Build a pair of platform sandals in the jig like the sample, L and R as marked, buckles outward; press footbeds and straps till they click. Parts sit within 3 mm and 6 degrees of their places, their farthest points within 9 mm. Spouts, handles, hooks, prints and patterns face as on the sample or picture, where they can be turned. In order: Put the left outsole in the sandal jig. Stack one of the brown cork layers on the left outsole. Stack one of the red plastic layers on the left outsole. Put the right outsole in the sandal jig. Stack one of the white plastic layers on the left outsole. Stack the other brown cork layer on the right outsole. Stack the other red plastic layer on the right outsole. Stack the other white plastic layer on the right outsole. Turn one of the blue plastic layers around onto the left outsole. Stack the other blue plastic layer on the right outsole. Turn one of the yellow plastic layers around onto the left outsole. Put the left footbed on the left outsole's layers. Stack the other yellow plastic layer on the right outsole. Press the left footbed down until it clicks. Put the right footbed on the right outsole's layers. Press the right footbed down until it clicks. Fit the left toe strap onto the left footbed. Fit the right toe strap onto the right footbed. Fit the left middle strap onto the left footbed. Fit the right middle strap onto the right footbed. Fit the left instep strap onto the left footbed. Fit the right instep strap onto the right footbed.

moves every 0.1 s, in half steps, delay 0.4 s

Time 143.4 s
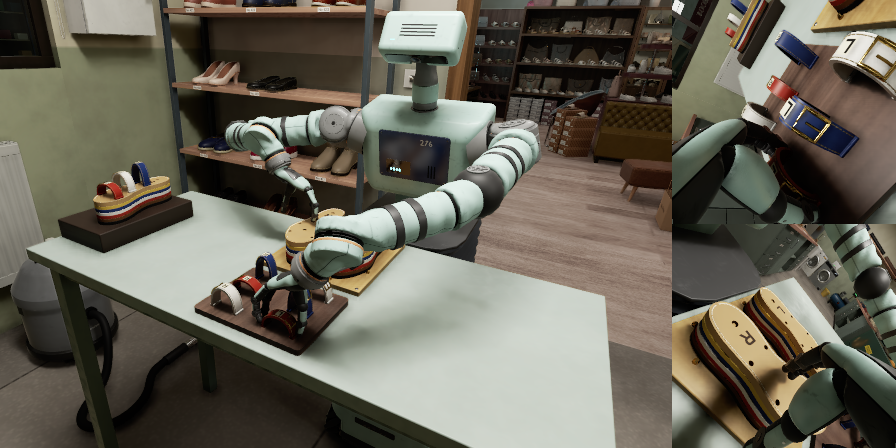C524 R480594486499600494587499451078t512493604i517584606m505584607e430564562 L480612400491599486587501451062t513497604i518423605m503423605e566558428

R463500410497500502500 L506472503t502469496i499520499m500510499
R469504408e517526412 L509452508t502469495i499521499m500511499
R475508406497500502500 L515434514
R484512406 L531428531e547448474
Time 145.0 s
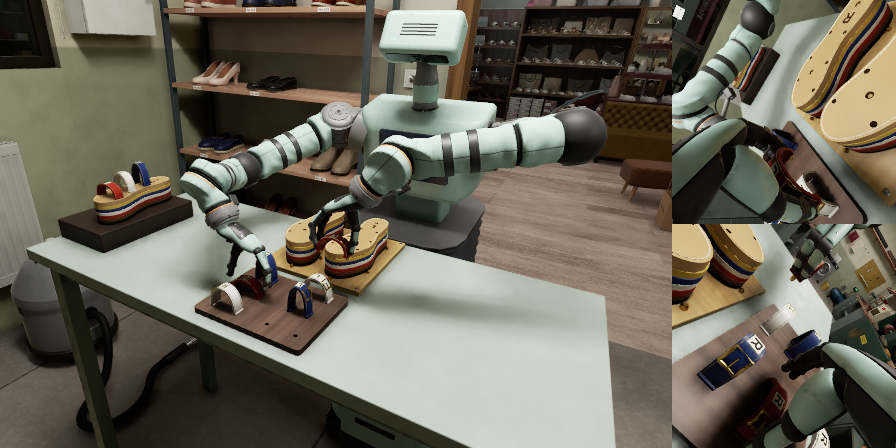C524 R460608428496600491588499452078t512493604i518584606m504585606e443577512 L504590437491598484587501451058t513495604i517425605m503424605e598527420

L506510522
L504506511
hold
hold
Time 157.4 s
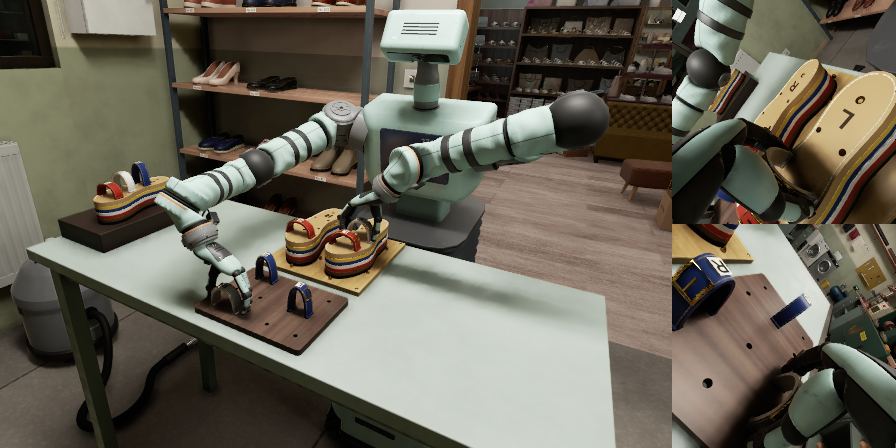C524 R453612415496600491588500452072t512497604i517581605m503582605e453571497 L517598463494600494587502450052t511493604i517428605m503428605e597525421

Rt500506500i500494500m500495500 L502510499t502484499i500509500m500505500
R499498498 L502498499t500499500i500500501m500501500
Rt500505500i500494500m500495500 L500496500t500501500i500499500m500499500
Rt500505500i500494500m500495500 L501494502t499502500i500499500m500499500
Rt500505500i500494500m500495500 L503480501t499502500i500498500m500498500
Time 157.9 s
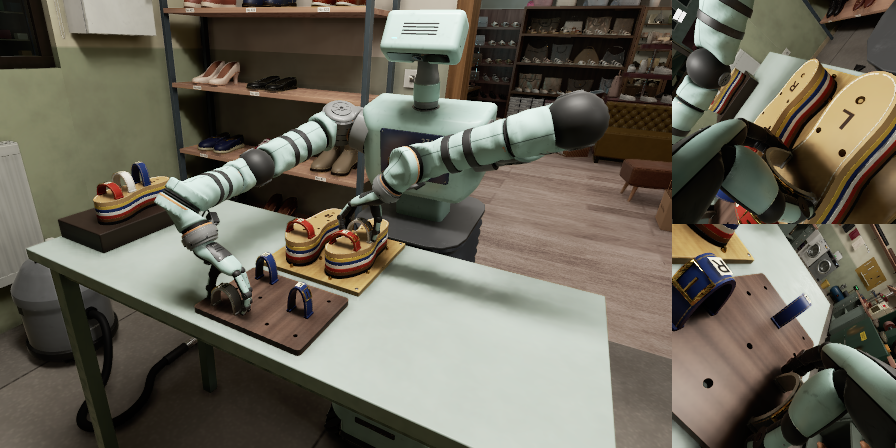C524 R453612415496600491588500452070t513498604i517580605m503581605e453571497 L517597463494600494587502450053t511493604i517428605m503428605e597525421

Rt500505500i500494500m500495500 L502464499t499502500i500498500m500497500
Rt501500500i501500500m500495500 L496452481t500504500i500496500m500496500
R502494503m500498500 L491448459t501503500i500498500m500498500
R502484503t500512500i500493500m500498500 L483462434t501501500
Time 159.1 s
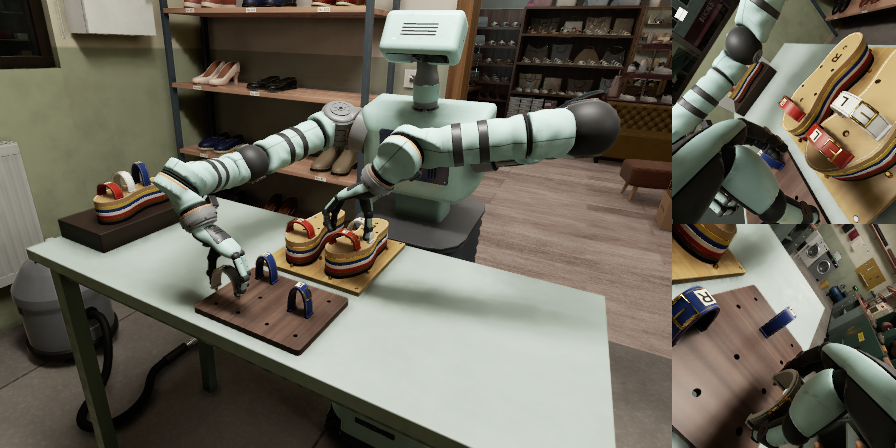C524 R454599417495599491588500452052t512506604i518571605m504572605e447567502 L507586435495600494587501450063t512499604i517423606m504423605e598530419

R543474602 L453562453496498500500
R549480599 L470562471
R555486598 L487554489
R563490595 L496540497497500502500
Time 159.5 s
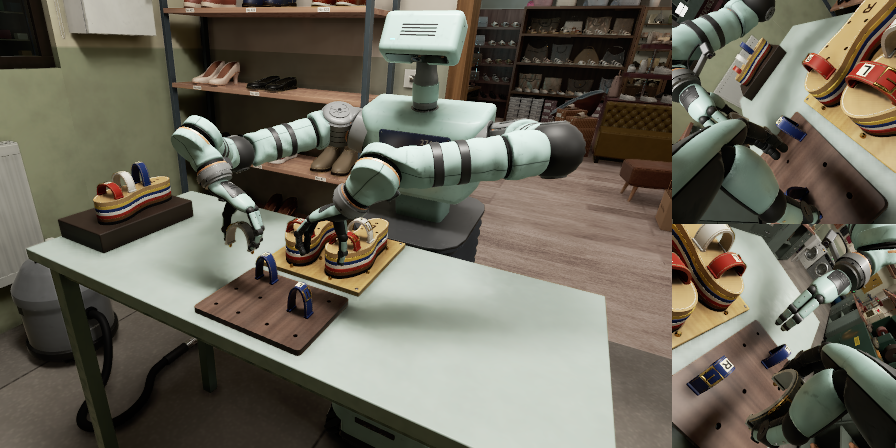C524 R459586436495599490587500451052t512506605i518571605m503571605e436566520 L493593419495600493587501451063t512499604i517423606m504423605e584541420

R565496592 L501524502
R568506588503502498500e494502554 L504510503
R567518582
R552534560
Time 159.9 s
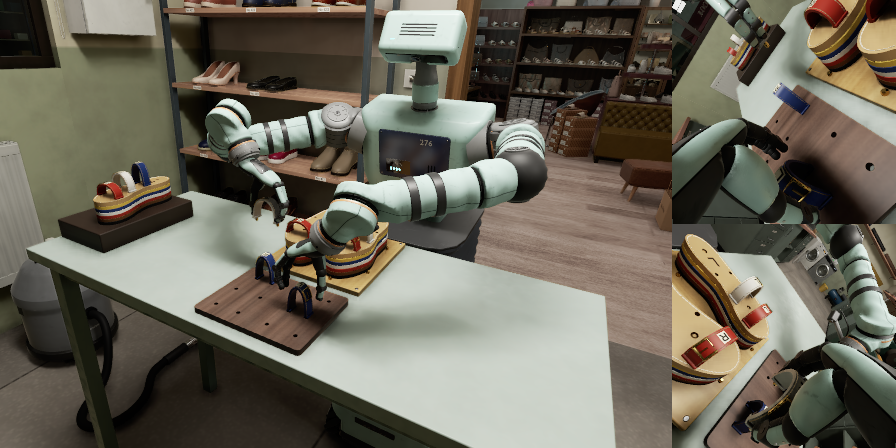C524 R470582458495599490587500451052t512506605i518571605m503571605e430564538 L487606413495600492587500451063t512499604i517423606m504423605e578550421

R535542538
R520536519
R508524507
R503510501
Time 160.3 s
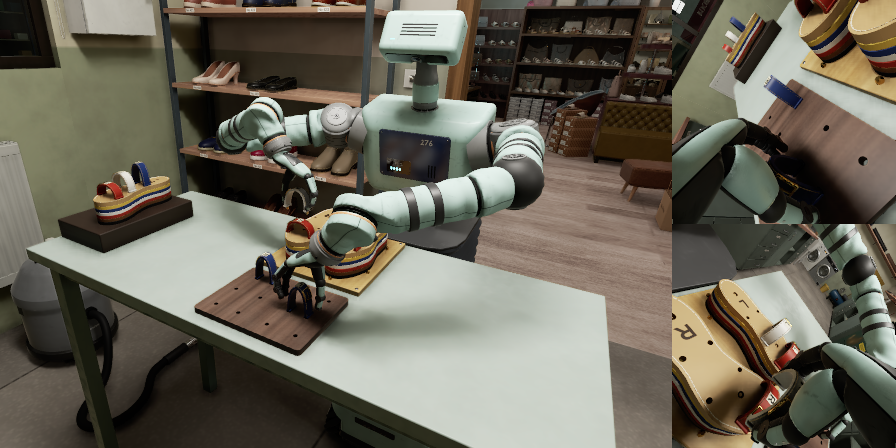C524 R485587477495599491586500450052t512506605i518571605m503571605e429564549 L487608413494599491587500451063t512499604i517423606m504423605e578551421

hold
hold
hold
hold
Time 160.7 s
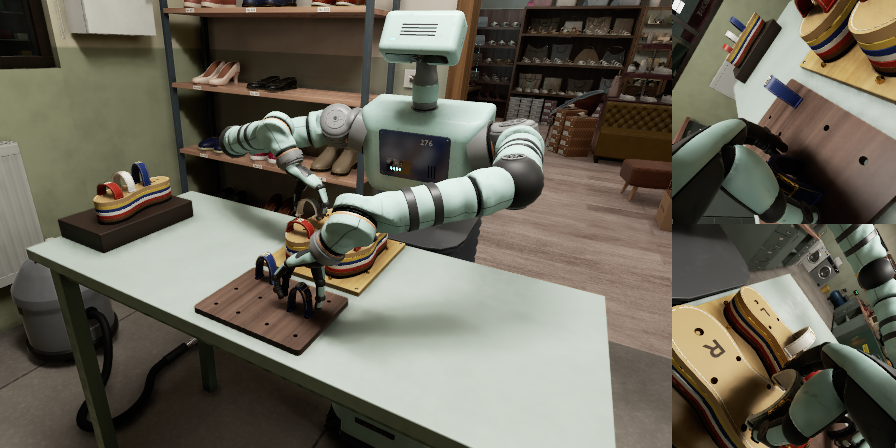C524 R487593480496600492587500450052t512506605i518571605m503571605e430568552 L487608413495599491587500451063t512499604i517423606m504423605e578551421

hold
hold
R504498503
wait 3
R501502497503502496500 L503506501t501496500i501504499m500504500
R501508493506504494500 L503514501t501492500i500503500m500503500
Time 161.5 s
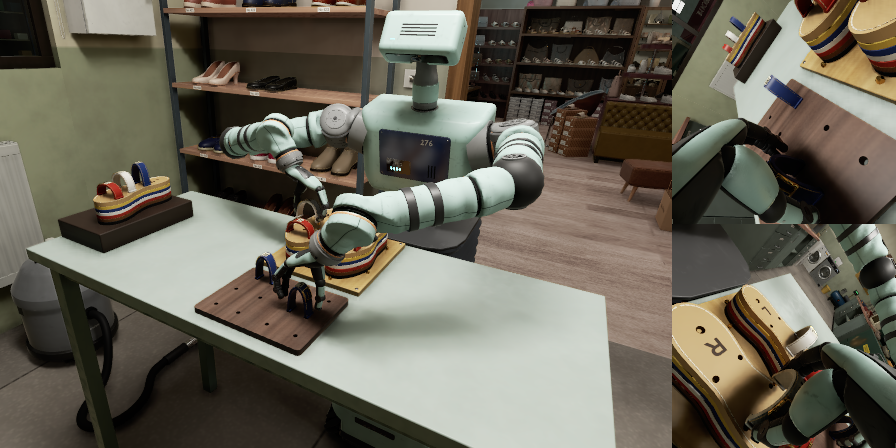C524 R487593480496600492587500450052t512506605i518571605m503571605e430568552 L487608413495599491587500451063t512499604i517423606m504423605e578551421

R502510495507504496500 L503514501t500497500i500501500
R502508499 L504510503i500501500m500501500
R503506501 L504504503t500501500
R504506503
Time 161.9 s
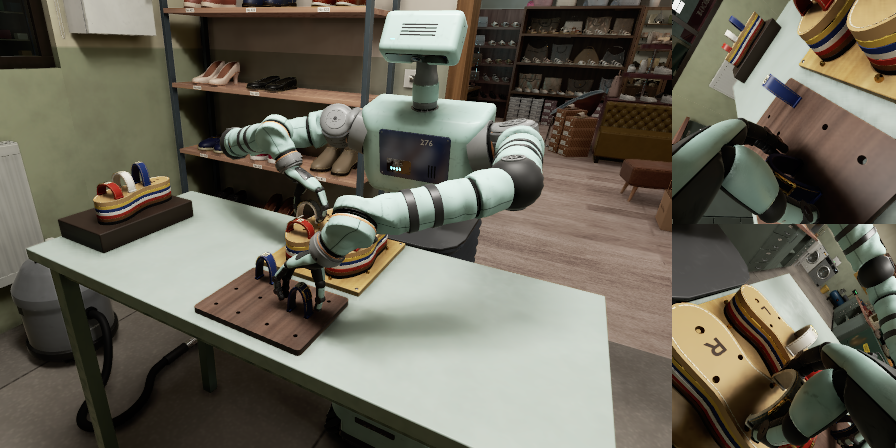C524 R487594479498600494586499449052t512506605i518571605m503571605e430569551 L487610413495599491587500451057t513495604i518426605m504425605e578552421

R503504501
hold
hold
R503504501
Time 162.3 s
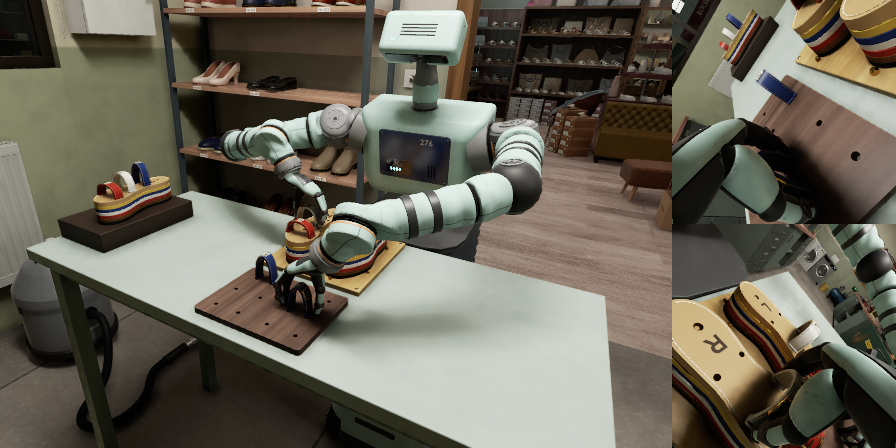C524 R487597479499600496585499448052t512506605i518571605m503571605e430570551 L487612413495599491587500451055t513494604i518427605m504426605e578553421

R503510501
R501514502t503530495m500490499
R501518502500500500500
R500522500
R500526500
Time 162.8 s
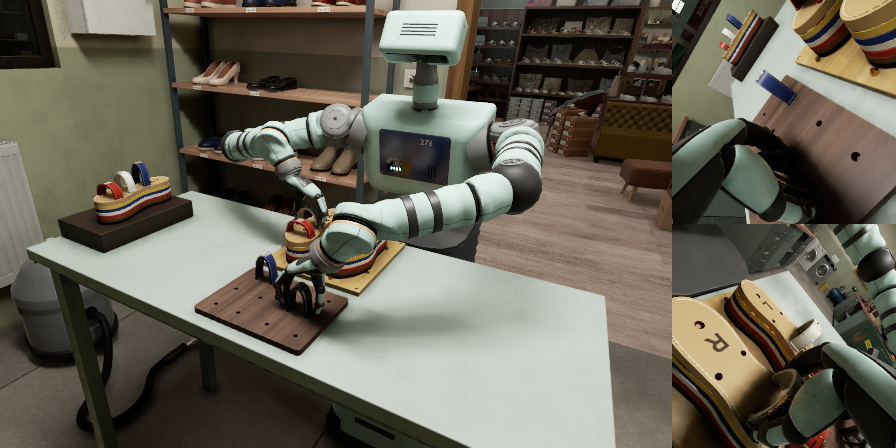C524 R487597479498600495585499448052t512506605i518570605m503571605e430571551 L487612413494599491587500451055t513494604i518427605m504426605e578553422

R500526500
hold
hold
hold
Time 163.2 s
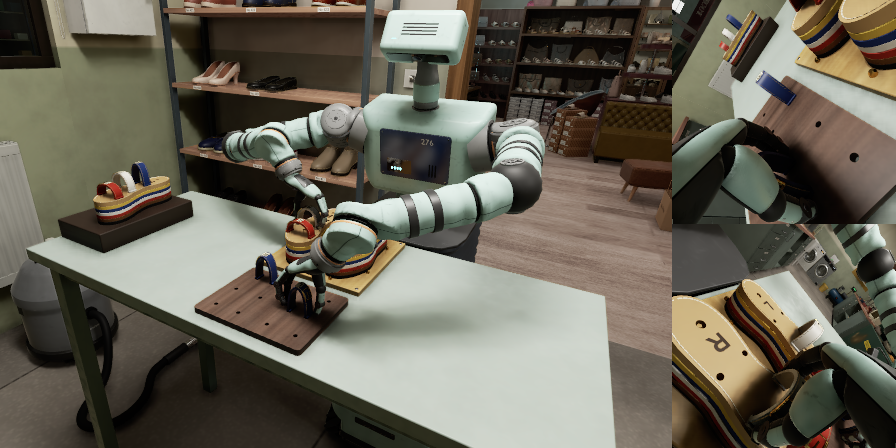C524 R487598479498600495585499448052t511505604i518570605m503571605e431571552 L488612413494599491587500451055t513494604i518427605m504426605e578554422

R500512500t501516499i500491500m500495500 L499498498t500494500i500506500m500505500
R500498500t500499500i500499500m500499500
R500496500i500501500m500501500 Li500505500m500505500
R501494502t499498500i500501500m500501500 Lt500495500i500505500m500505500
R502480503t499499500i500502500m500502500 Lt500496500i500505500m500505500
R500464500t500498500i500502500m500503500 Lt500496500i500505500m500505500
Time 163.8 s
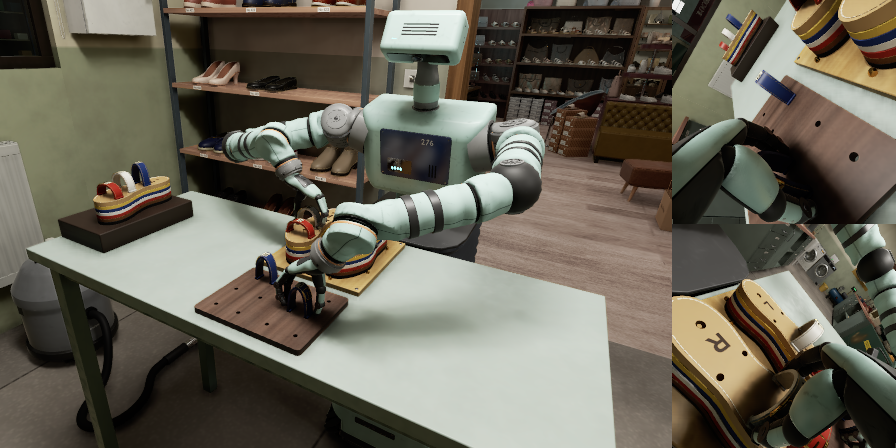C524 R487597479498600495585499448054t512505604i518571605m503571605e430571551 L487612413495599491587500451048t513491604i518431605m504430605e578554422

R489450488t501498500i499506500m500505500 Lt500501500i500499500m500505500
R474446474502498499500i499505500m500504500 L503496501i501500500m500499500
R454462455503498498500i500503500 L503486501t501489499i500506499m500502500
R441484437505498497500t501500500e506508449 L503472501t501478496i500514498m500505499
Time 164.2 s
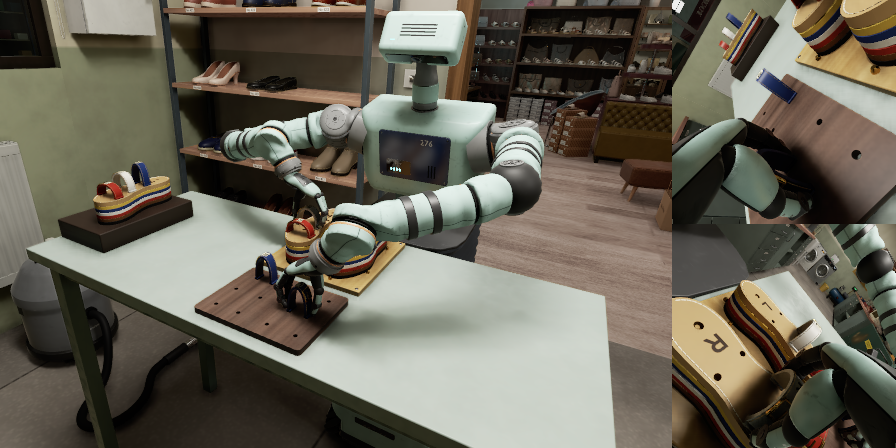C524 R487595479498600496585499448058t511502604i518573605m503573605e430568551 L487612413495599491587500451040t513487604i518435605m504435605e578554421

R443498424505496497500 L505452504t502472493i499518496m500509498e502470499
R453510416503496498500 L512436509t502474493m500509497e510458497
R467522413503498501500 L524422523t502473492i499519495m500511497e526450492
R479534413503498501500 L536414535e537440493
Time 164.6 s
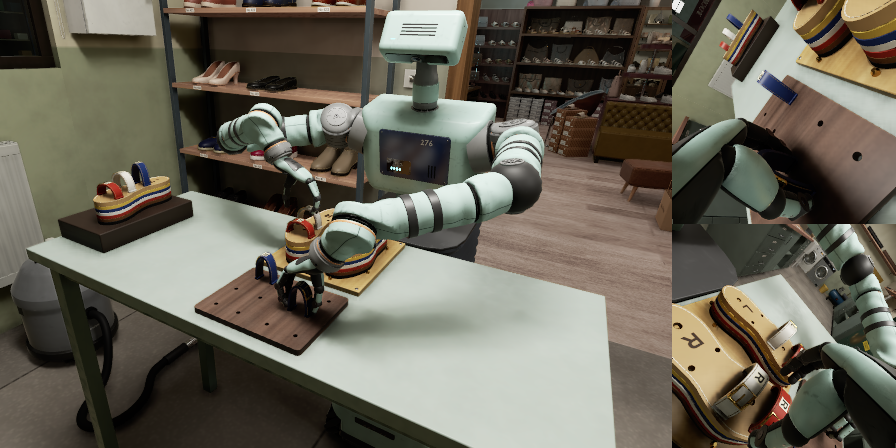C524 R477586469500600498586499449064t512501604i518578605m503577605e430564543 L487609413494599491587500451037t513486604i518436605m504436605e578552421

R490554425503498501500 L548422549
R496566440 L556434563
R498564464500500500500 L562450573
R499554487 L562462578
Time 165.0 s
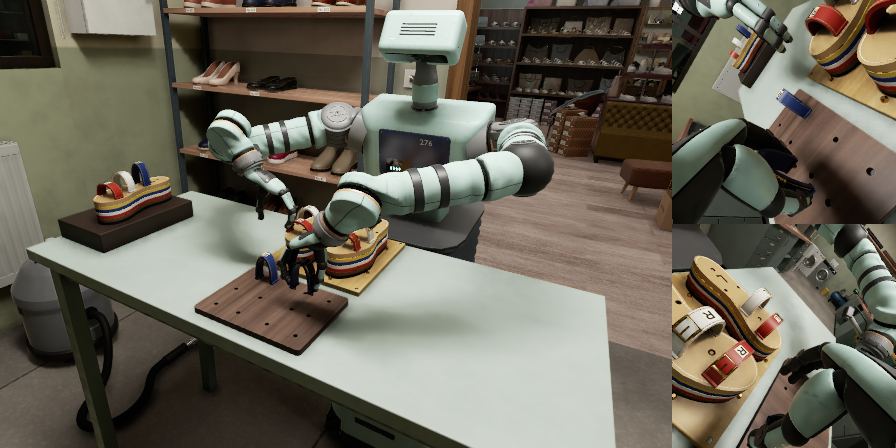C524 R468591450503600502588499452064t513501604i518578605m503577605e434568526 L491593417494599491587500451036t512485604i518437605m504436605e585539420

R502538499 L560472583e548456508
R503524501 L557478589
L553484594
R503502501 L547492595
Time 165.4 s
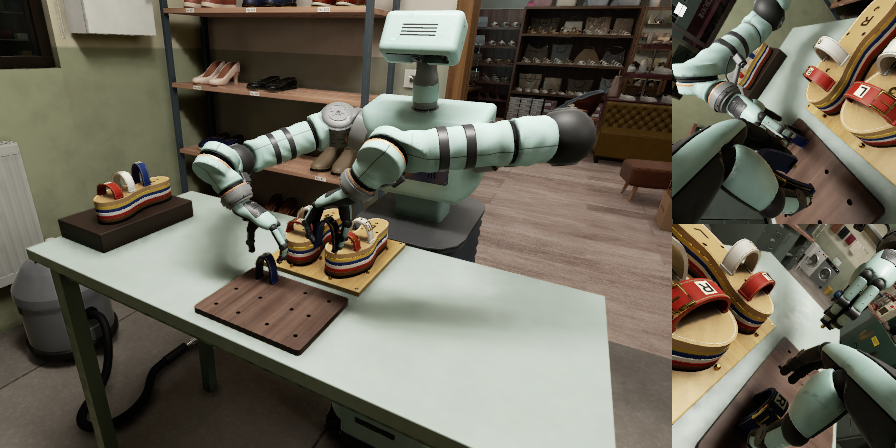C524 R467603441503600504588499453064t513501604i518578605m503577605e439576519 L502583430494599490587501451036t512485604i518437605m504436605e598527420

L542498596
L539504598e490464519
L532522594e473470517
L526540584e461488508
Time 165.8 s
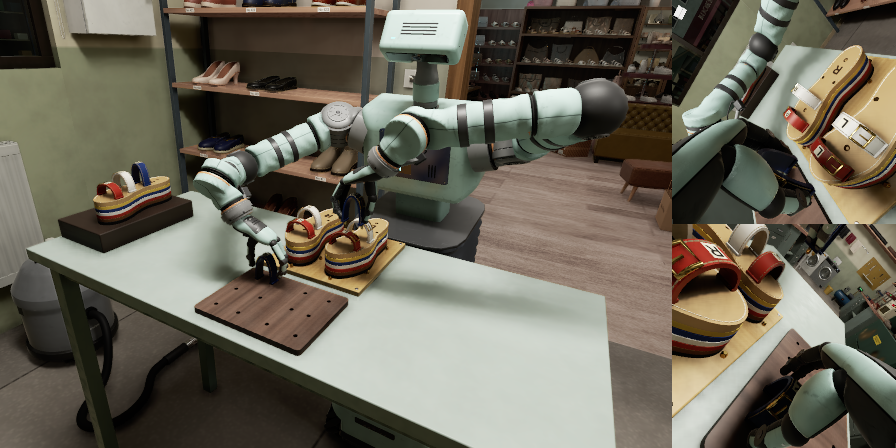C524 R467608441503600503588499452064t513501604i518578605m503577605e440577520 L514579449494599490587501451036t512485604i518437605m504436605e605517423

L518548556e460510497
L512550530
L507540512
L503524505
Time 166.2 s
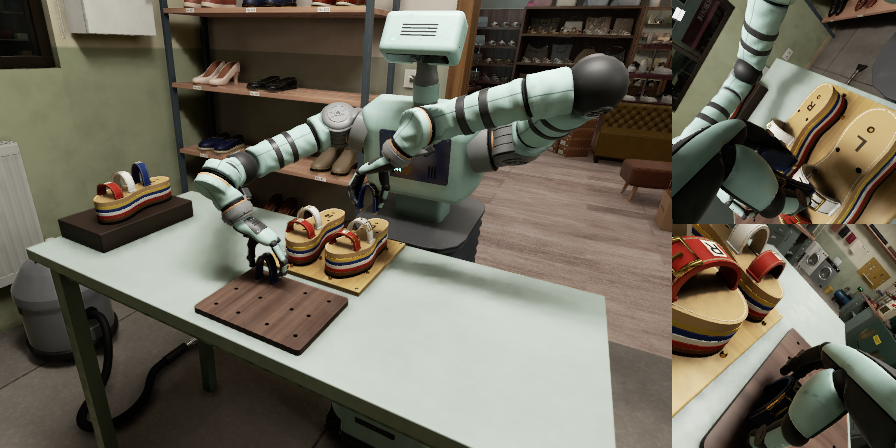C524 R467608441503600503588499452064t513501604i518578605m503577605e439578520 L522584472494599490587500451036t512485604i518437605m504436605e601511427

L502510503
R502496503
hold
hold
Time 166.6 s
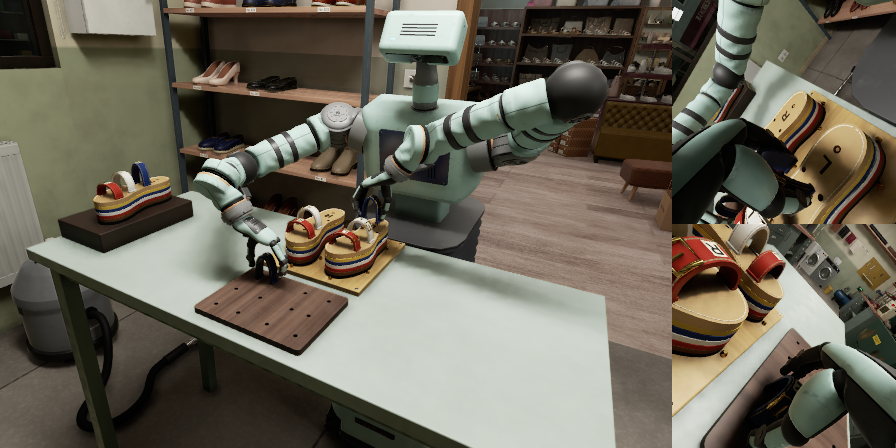C524 R467608441503600503588499452064t513501604i518578605m503577605e439578519 L523592475494599491587500451036t512485604i518437605m504436605e595517424

hold
hold
hold
hold
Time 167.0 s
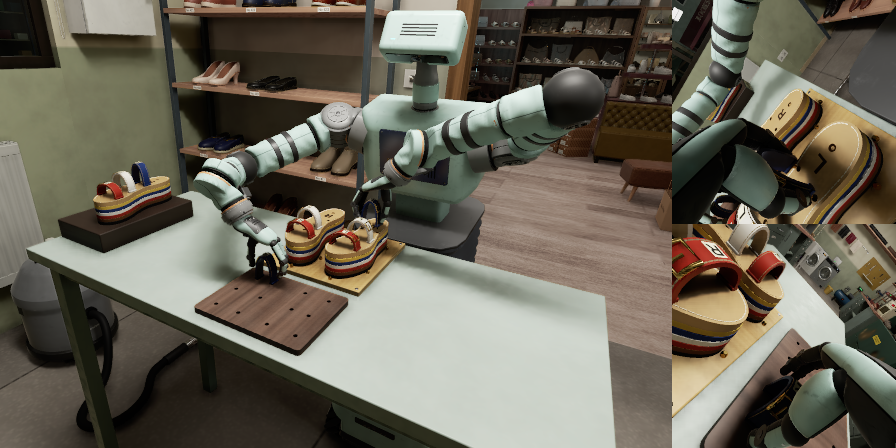C524 R467608441503600503588499452064t513501604i518578605m503577605e439578520 L523593475494599491587500451036t512485604i518437605m504436605e595517424

L501500502
hold
L503498501
hold
R503502501t500502500i500498500m501499500 L501500502501500502500
R501512502t500509501i499493501m501497501 L500504500504502503500
R501514502t500503500i500496500 L500508500504502503500
R503512501t500506500i500495500m500498500 L503508501
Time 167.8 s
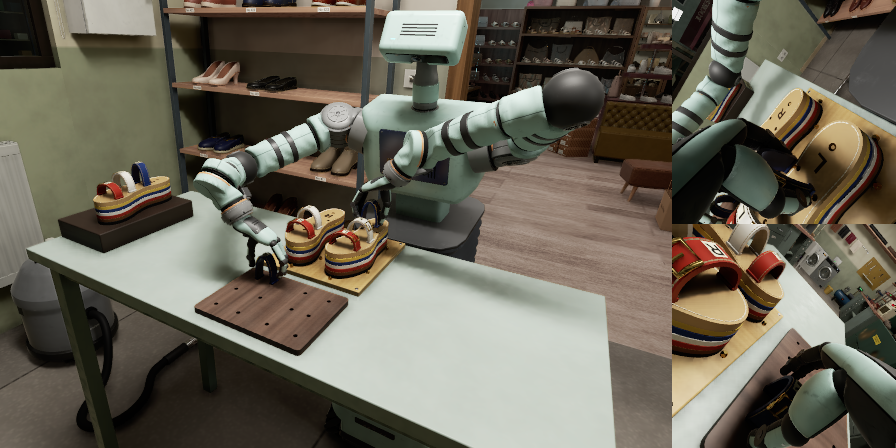C524 R467608441503600503588499452064t513501604i518578605m503577605e439578520 L523593475494599491587500451036t512485604i518437605m504436605e595517424

R504506503t501515499i500490500m500494500 L503508501
R502500503t500499500i500501500m500499500 L501508502
L502506503
L502502503
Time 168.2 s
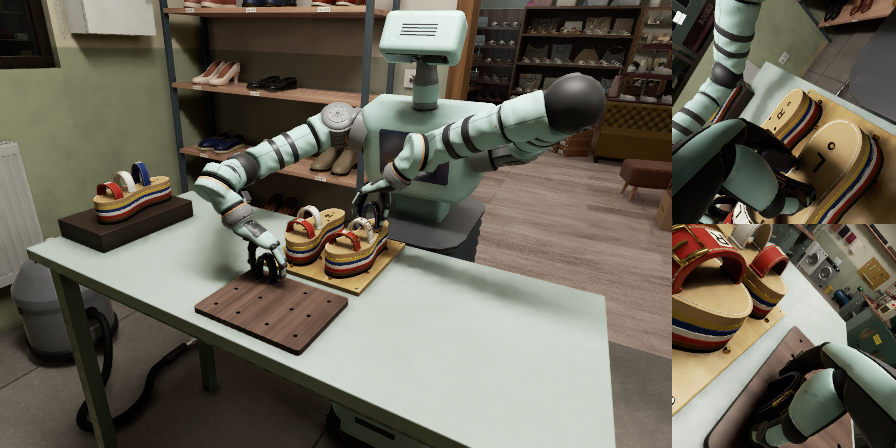C524 R467611441503600503588499452055t513506605i518573605m504575606e440579520 L523595475493600493587503450036t512485604i518437605m504436605e596520423

hold
hold
hold
L503504501
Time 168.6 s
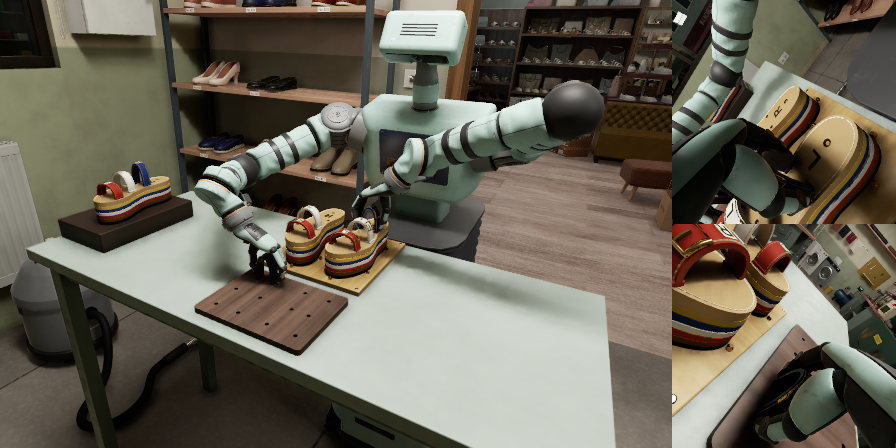C524 R467612441503600503588499452053t513507605i518572605m504573605e440580520 L523597475493599493587503450036t512485604i518437605m503436605e595522422

L503510501
R503498501 L503514501
L503518501
L503522501
L503526501
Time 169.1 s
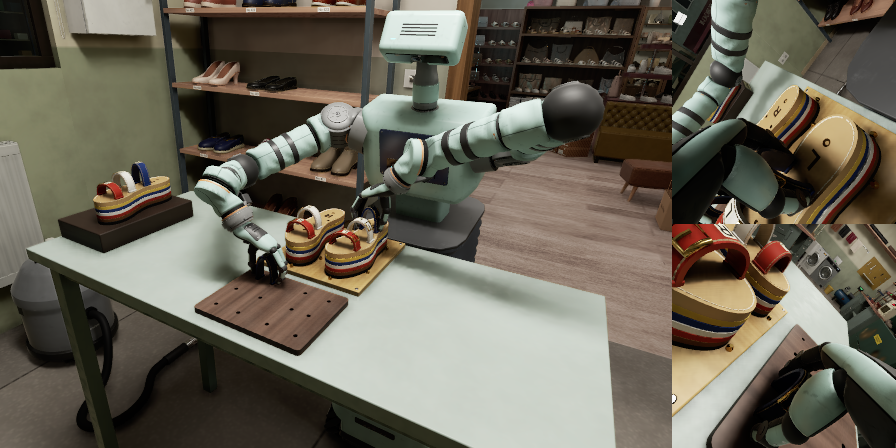C524 R467612441503600503588499452055t513506605i518573605m504574605e440580520 L523597475493599493587503450036t512485604i518437605m503436605e595522422

hold
hold
Rt500502500i500497500m500497500 L503510501t503478495i500513497m501507499
R499498498t500504500i500494500m500495500 L504498500t501492499i500505499m500502500
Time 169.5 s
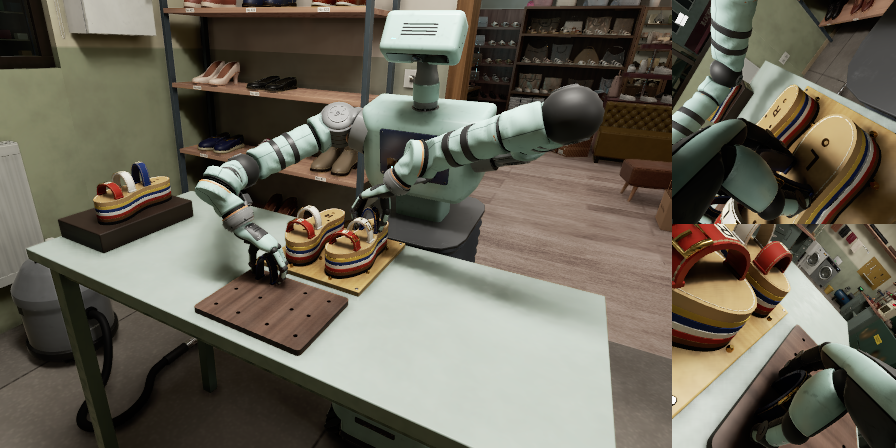C524 R468612441503600503588499452055t513506605i518573605m504574605e440580520 L523598475492599493587504450036t511486604i517438605m503437604e595524421

Rt500504500m500495500 L503496501t500501500i500499500m500500499
Rt500504500i500495500m500495500 L503494501t500502500m500499500
Rt500504500i500495500m500495500 L504480503t499502500i500499500m500499500
Rt500504500i500495500m500495500 L504460500t499502500i500498500m500498500
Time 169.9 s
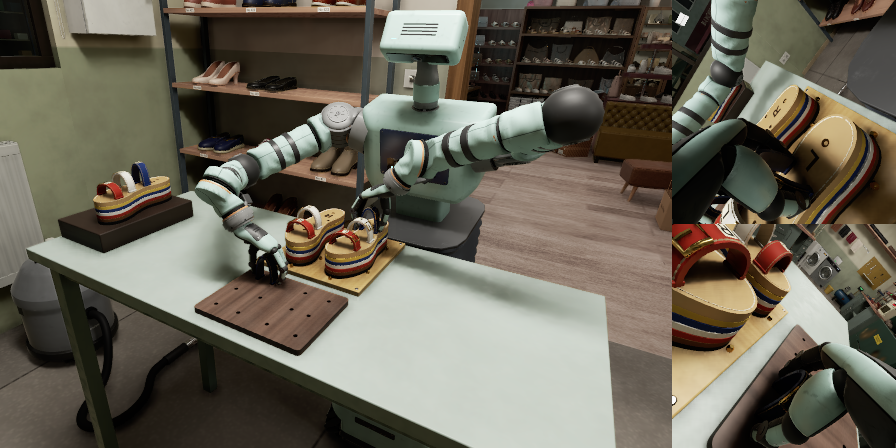C524 R467612441503600503588499452053t513506605i518571605m504572606e440580520 L523597475492599493587503451036t511486604i517438605m503437604e595523422

Rt500504500i500495500m500495500 L508436493t500503500i500497500m500497500
R503494501t500499500i500501500m500494500 L514420483t500503500i500497500
R501484502t500509499i500495499m500497499 L530432460m500499500
R502472503t501520496i499488498m500495498 L548454434t501501500m500499500
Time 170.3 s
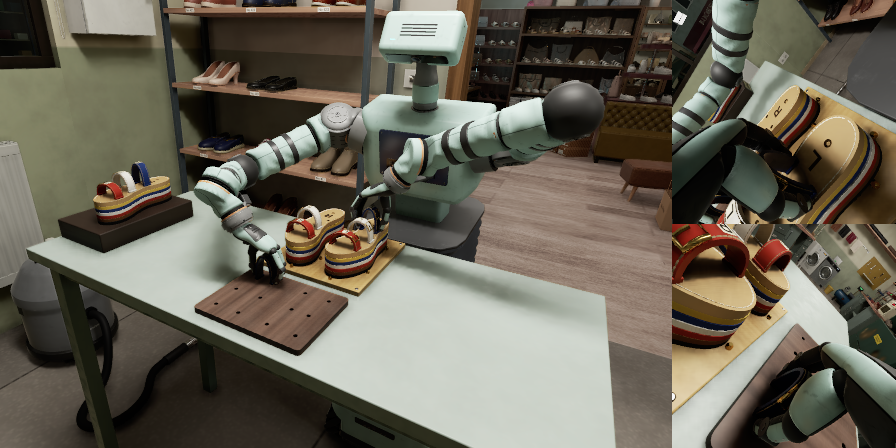C524 R467612441503600503588499452041t513511605i518565605m504566606e440580520 L523595475493600493587503450041t511489604i517435605m503435604e597518423

R505454504t502528493i499483496m500492497 L557478418t501500500
R504436507m500491497 L561496413m500499501
R506420522t502527492i500481495m500488496 L563504412t501499501
R509412541500502500500m500488497 L559506417i500499501
